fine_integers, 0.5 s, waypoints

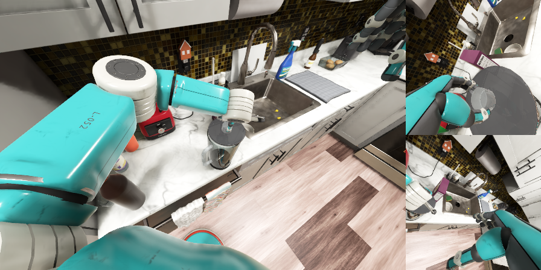R 299 -107 501, 0 0 -100, 100 0 0, 63, tips 10 -8 81, 14 69 82, 3 70 83, -8 70 80, -19 69 68. L 410 34 234, 0 1 -100, -94 -33 -1, 29, tips 10 -11 82, 16 -50 83, 4 -49 83, -6 -28 37, -15 -28 34. Camera 96 21 560, 60 18 -78, 29 -96 0
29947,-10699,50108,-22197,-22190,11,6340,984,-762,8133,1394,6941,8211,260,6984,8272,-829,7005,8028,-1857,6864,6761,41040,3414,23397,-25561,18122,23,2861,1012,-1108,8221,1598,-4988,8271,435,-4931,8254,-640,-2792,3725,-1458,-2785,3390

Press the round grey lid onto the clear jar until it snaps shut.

29937,-10680,50112,-22206,-22196,29,6340,982,-761,8133,1394,6941,8211,259,6984,8273,-830,7005,8029,-1858,6864,6762,40924,3568,23416,-25587,18090,10,1387,1098,-2209,8020,1537,-4509,8188,420,-4256,8057,-643,-2799,3708,-1441,-2790,3397
